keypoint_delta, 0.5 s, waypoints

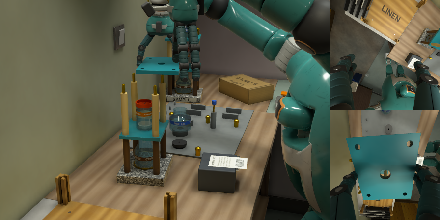R -14 342 1357, 0 100 1, 98 0 -18, 122, tips 0 -69 146, 12 69 147, -12 70 147. L 35 235 918, 0 100 0, -16 0 99, 126, tips 0 75 145, 12 -74 147, -12 -74 147. Base. Camera 703, 0 34 94, 100 1 0

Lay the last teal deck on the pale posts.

R497513494514500497485501502t500539503i500467504m500470505 L500500500 B500500500
